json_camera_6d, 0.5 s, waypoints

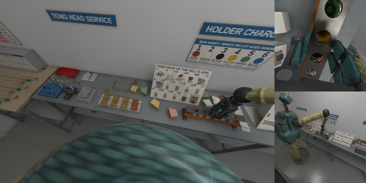R 570 155 726, -1 59 81, -20 79 -58, 50. Base. Camera 1636, 0 -59 -81
{"arm": {"position": [0.570, 0.155, 0.726], "rotation": [0.979, 0.171, -0.109, -0.202, 0.788, -0.582], "gripper": 0.050}, "base": [0.000, 0.000, 0.000]}

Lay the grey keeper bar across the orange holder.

{"arm": {"position": [0.570, 0.161, 0.734], "rotation": [0.979, 0.171, -0.108, -0.202, 0.787, -0.582], "gripper": 0.041}, "base": [0.000, 0.000, 0.000]}
